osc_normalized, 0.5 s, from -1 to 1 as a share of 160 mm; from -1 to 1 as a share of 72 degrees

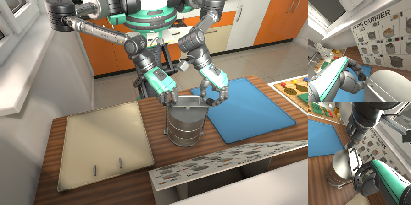R 594 -152 205, 1 1 -100, 87 50 1, 21, tips 15 27 125, 24 63 126, 7 64 125, -10 40 65, -21 39 59. L 654 -4 205, -1 0 -100, -78 -63 1, 22, tips 15 -28 125, 24 -64 125, 6 -64 125, -10 -40 65, -21 -39 59. Base. Camera 987 -325 624, -68 22 -70, 35 94 -5

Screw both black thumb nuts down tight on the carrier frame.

[0.000, 0.000, 0.000, 0.000, 0.000, -0.007, 0.87, 0.002, -0.002, -0.001, 0.000, 0.000, 0.000, 0.000, -0.007, -0.005, 0.000, 0.000, -0.017, -0.003, 0.000, -0.013, -0.003, -0.006, 0.003, 0.001, -0.003, -0.779, 0.88, 0.000, 0.000, 0.000, -0.003, 0.021, -0.003, 0.000, 0.019, -0.007, 0.000, 0.000, -0.024, 0.005, -0.007, -0.016, 0.000, 0.000, 0.000]
